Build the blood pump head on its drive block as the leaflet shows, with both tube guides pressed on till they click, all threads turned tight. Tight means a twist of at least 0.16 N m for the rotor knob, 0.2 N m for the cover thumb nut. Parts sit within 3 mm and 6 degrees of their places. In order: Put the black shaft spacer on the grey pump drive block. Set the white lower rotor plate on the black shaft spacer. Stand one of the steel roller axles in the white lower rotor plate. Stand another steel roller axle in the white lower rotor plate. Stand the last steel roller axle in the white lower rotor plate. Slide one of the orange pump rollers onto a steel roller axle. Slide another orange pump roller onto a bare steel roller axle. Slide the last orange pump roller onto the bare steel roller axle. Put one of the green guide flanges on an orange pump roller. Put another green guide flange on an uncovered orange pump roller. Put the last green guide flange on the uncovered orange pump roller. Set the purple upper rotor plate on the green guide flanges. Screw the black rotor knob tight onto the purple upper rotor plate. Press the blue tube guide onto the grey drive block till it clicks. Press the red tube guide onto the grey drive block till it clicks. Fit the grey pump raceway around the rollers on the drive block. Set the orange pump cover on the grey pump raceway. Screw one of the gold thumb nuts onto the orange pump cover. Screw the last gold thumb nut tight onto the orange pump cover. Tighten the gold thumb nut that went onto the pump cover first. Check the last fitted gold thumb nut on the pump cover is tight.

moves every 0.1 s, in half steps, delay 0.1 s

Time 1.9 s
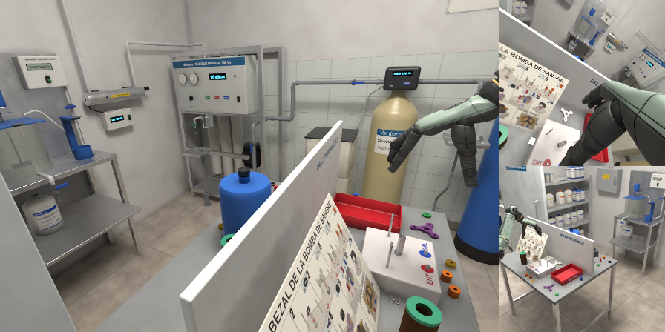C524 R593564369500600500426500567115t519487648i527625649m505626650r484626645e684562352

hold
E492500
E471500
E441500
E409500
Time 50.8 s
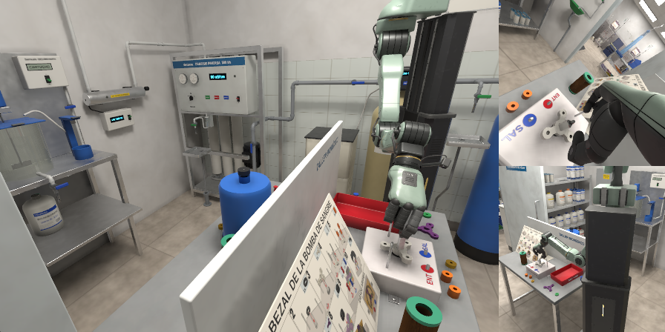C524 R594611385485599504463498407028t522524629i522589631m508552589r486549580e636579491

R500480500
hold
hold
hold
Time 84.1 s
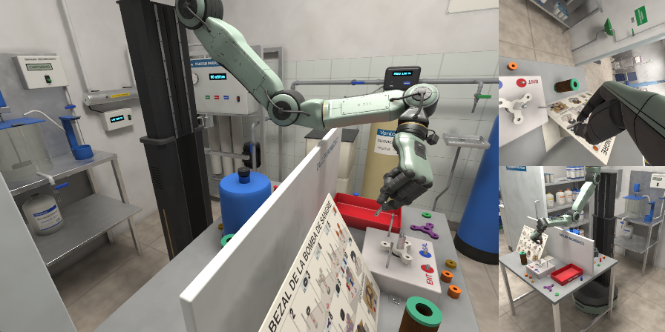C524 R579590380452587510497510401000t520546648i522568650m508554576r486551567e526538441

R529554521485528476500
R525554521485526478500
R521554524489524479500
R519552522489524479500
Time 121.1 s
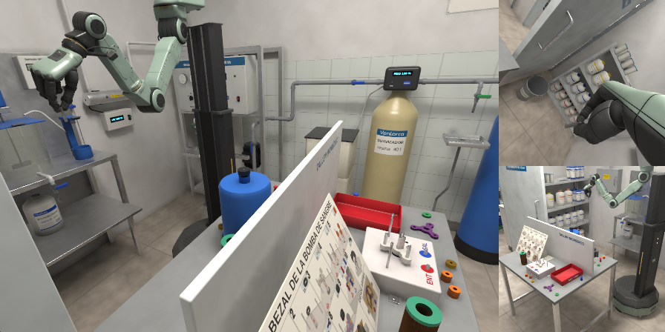C524 R353528439466593511469500405000t520546648i522567650m508554575r486552568e391537517

B486501475
R499502498 B488501479
B489501482
R503500497 B491501485
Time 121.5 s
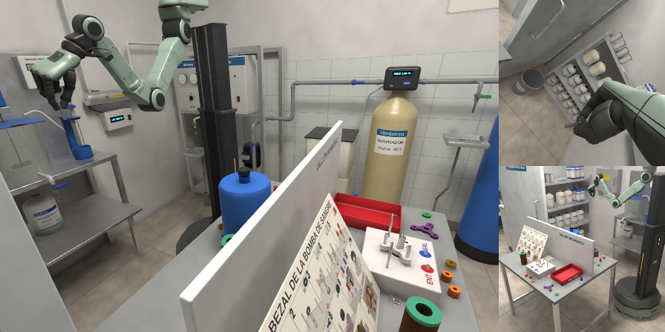C524 R345528449467593513462500408000t520546648i522567650m508554575r486552568e389537525

B494501489
B497501493
B499501495
R497502499 B498501494
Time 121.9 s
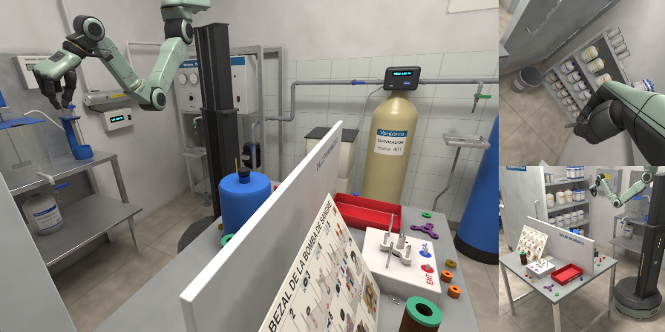C524 R343528453467593514460500408000t520546648i522567650m508554575r486552568e389537528

R498502501500498500500 B494501490
B490501486
R503496505 B486501483
B481501479
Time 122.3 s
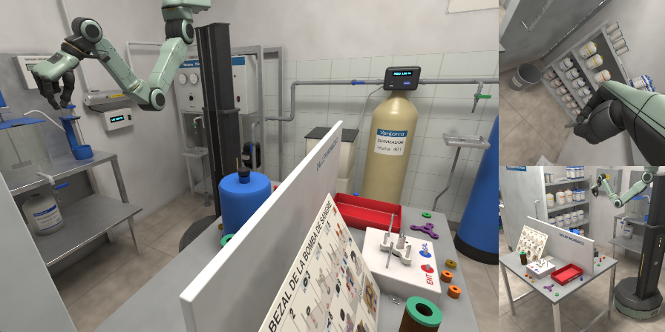C524 R338528458468593515456500410000t520546648i522567650m508554575r486552568e388537531

R501498502 B476501474
B473501471
R499498503 B470501467
B466501462
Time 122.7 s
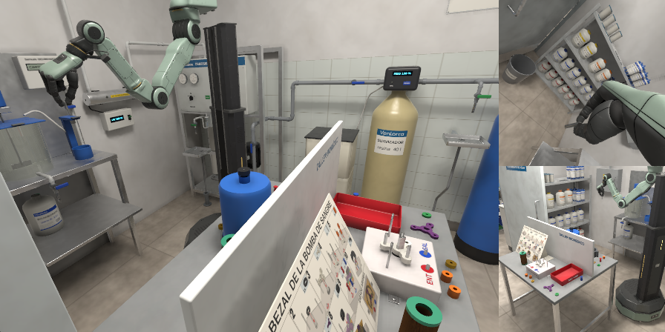C524 R331528476469593519447500415000t520546648i522567650m508554575r486552568e387537542

B463501457
Rt503512496 B460501453
B458502448
B456502444
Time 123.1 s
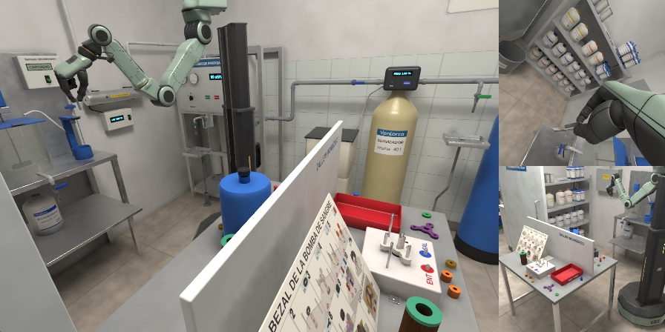C524 R324528504473593523434500425000t520546648i522567650m508554575r486552568e391537559

R499500501500502500500 B454502442
B452502440
R503498500 B451502437
B451502436
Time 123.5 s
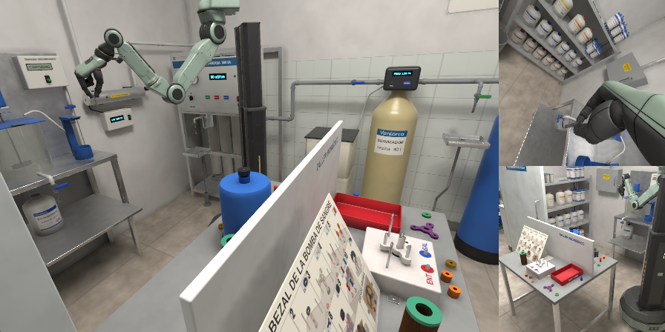C524 R322528539478593528420500440000t520546648i522567650m508554575r486552568e398537580

B451502435
B451502434
B451503434
B453503435
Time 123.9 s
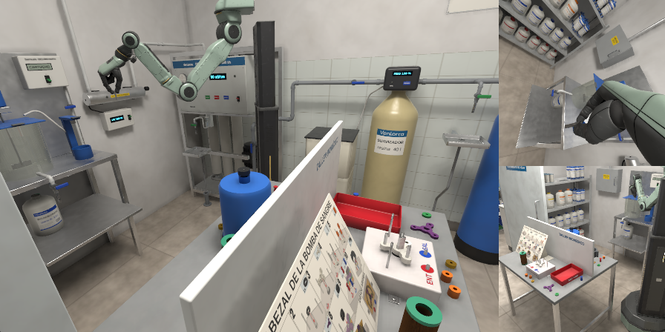C524 R328528576484593532410500457000t520546648i522567650m508554575r486552568e410537600

B454502439
B456502442
B459502443
B461502446
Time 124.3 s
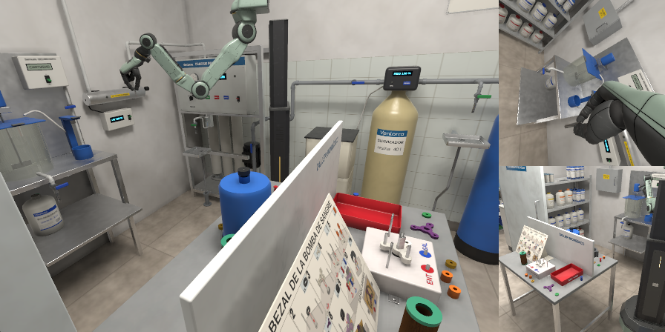C524 R339528608491593535403500475000t520546648i522567650m508554575r486552568e425537616

B464502451
B467502455
B470502460
B474501467
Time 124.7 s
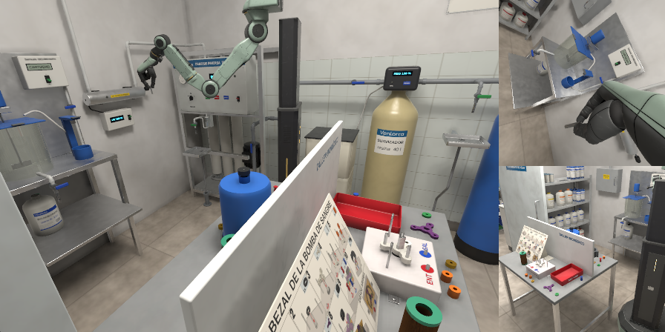C524 R352528632496593536400500491000t520546648i522567650m508554575r486552568e439537628

R498502496 B479501473
B483501477
B487501482
R498500500 B491501488
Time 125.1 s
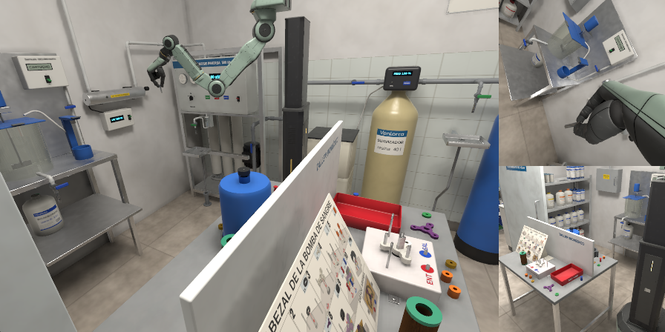C524 R361528644499593536400500499000t520546648i522567650m508554575r486552568e448537633

B496501493
hold
hold
hold
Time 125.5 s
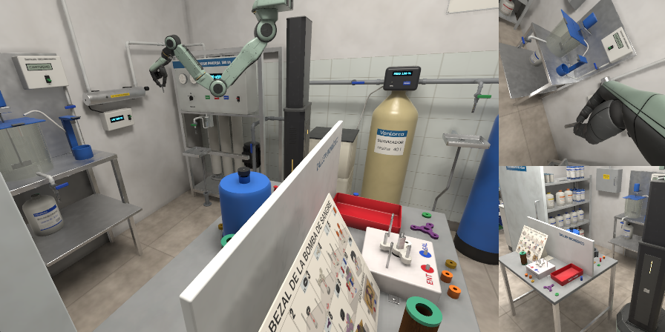C524 R363528645500593536400500500000t520546648i522567650m508554575r486552568e451537634

hold
R502498500500498500500
hold
hold
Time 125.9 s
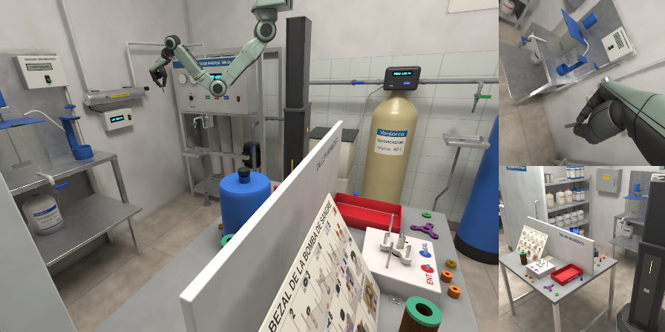C524 R363528646500593536400500500000t520546648i522567650m508554575r486552568e450537634

hold
B499500499
B491500496
B479500492
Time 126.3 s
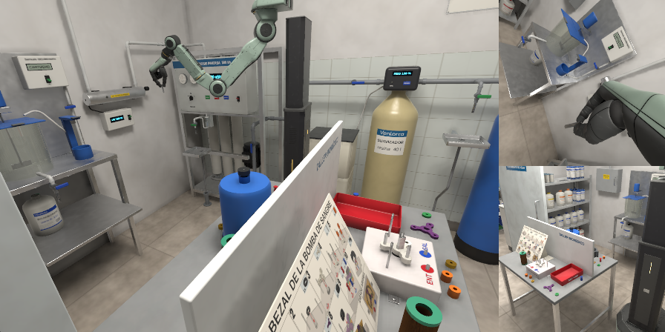C524 R363528647500593536400500500000t520546648i522567650m508554575r486552568e451537634

B472500493
B476500498
B488500502
B495500504
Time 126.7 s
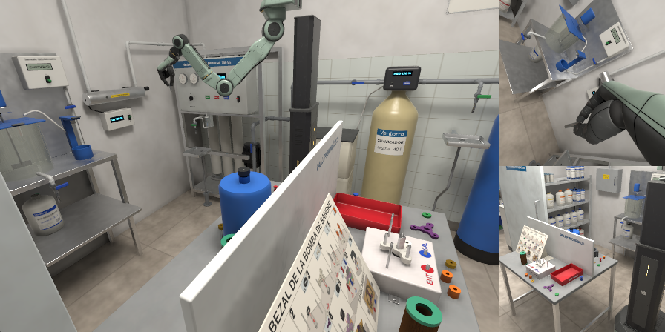C524 R375527648500593536400499503000t520546648i522567650m508554575r486552568e460537633

B491500500
B483500498
B475500501
B467499504
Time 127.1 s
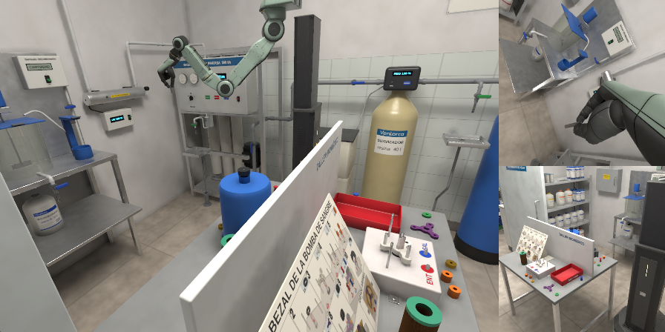C524 R376530647502593536400501504000t520546648i522567650m508554575r486552568e464537632

B460499505
B455499504
B451499503
B447499503
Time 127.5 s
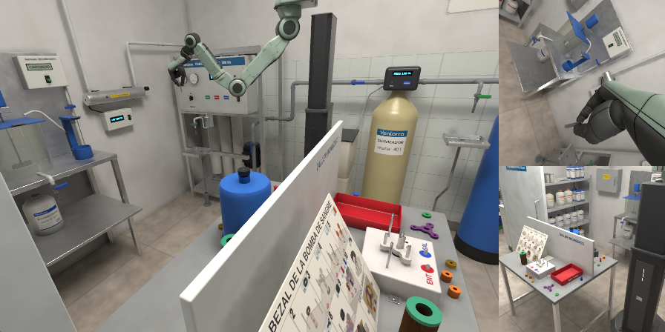C524 R395528638501593536400500503000t520546648i522567650m508554575r486552568e480537624

B444499502
B441499501
B439499500
B438499500
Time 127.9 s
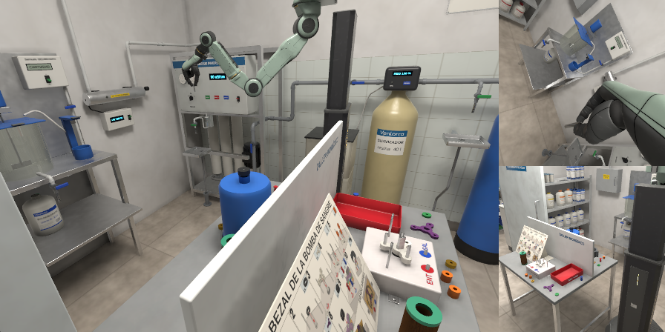C524 R419528626501593536400500503000t520546648i522567650m508554575r486552568e502537613

B439499499
B440499499
B442499499
B445499498
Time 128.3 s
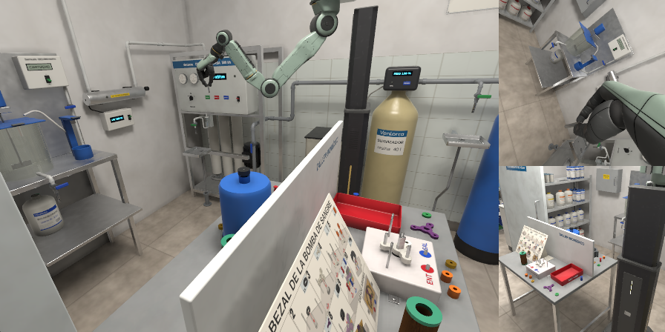C524 R441529616501594535400501502000t520546648i522567650m508554575r486552568e528537601

B449499498
B454499498
B460500498
B466500497
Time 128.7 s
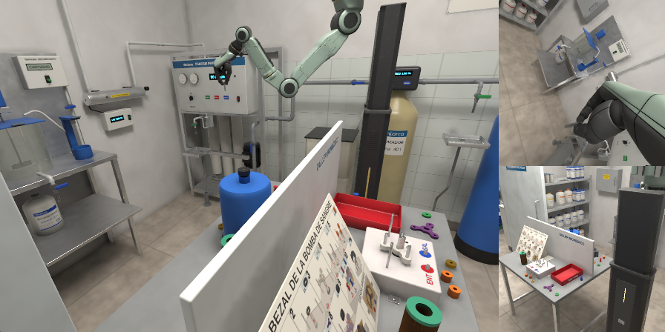C524 R465527605500593536400499502000t520546648i522567650m508554575r486552568e549538591

B473500499
B480500500
B486500500
hold
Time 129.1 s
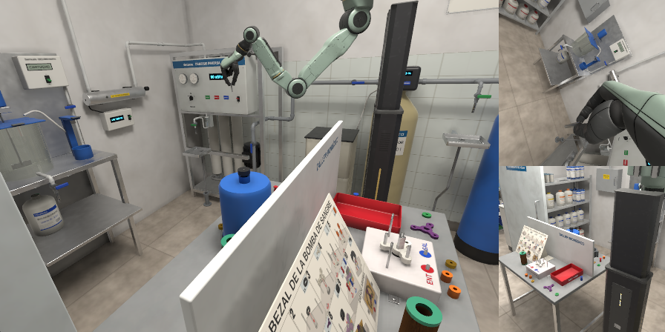C524 R474528602501593536400500503000t520546648i522567650m508554575r486552568e561538587

B499499503
B501499507
B500499513
Rt502511496 B500500518
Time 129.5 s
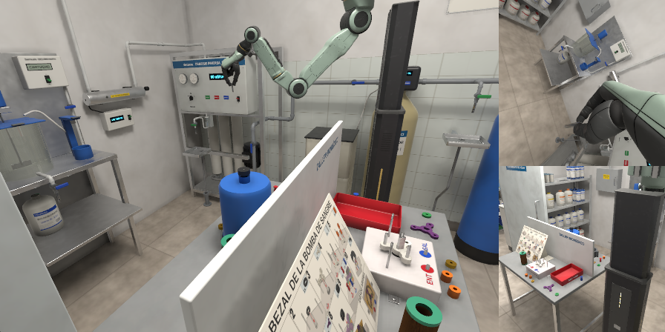C524 R473528600501593536400500502000t520546648i522567650m508554575r486552568e562538585

B500500522
R506498496 B500500526
B500500531
B500500536
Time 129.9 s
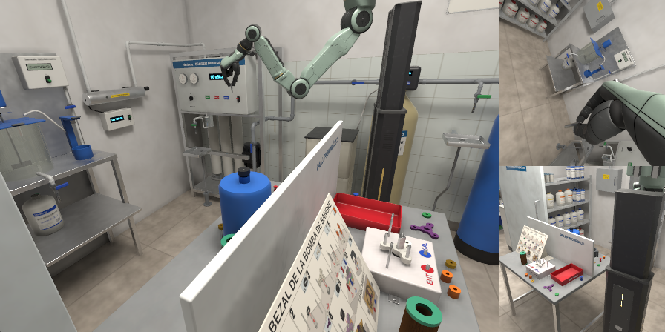C524 R473528586498593536400500494000t520546648i522567650m508554575r486552568e562538579

R502502496 B500500540
B500500544
B500500548
B500500551
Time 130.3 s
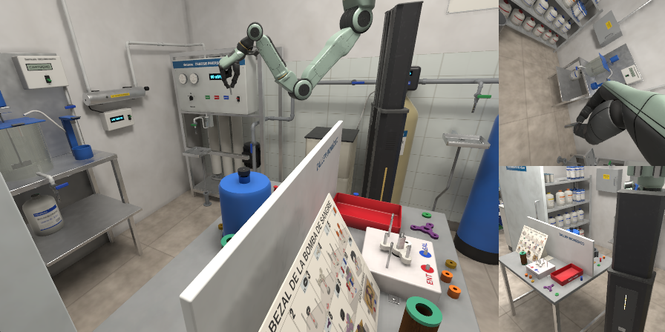C524 R474528563493593535402500481000t520546648i522567650m508554575r486552568e563538568

R502500498 B500500554
B500500557
B500500560
B500500563
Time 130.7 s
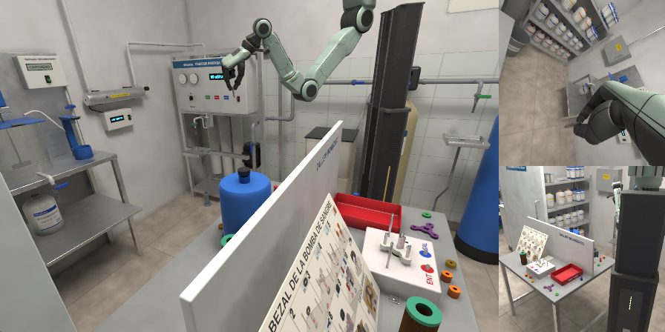C524 R480528532487593533406500465000t520546648i522567650m508554575r486552568e567538553

B501500565
B501500566
B500499568
B499499569
